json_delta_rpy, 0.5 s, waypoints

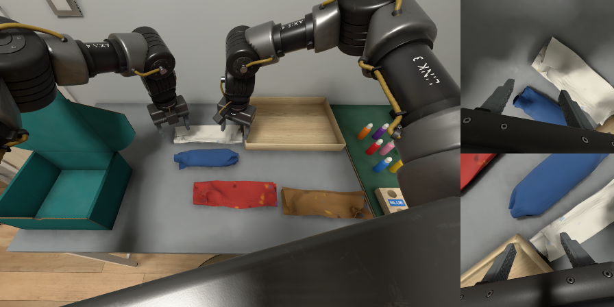R 550 -140 90, 4 3 -100, 62 78 5, 76. L 605 60 90, 3 1 -100, 23 -97 -1, 76. Base. Head -14 55. Camera 120 -17 595, 56 -14 -82, -24 -97 0

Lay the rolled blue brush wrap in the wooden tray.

{"right": {"position": {"x": -27.2, "y": 8.4, "z": -9.5}, "rotation": {"roll": 4.9, "pitch": 5.0, "yaw": -33.6}}, "left": {"position": {"x": -28.8, "y": -1.4, "z": -9.7}, "rotation": {"roll": 4.7, "pitch": -0.1, "yaw": 28.0}}}
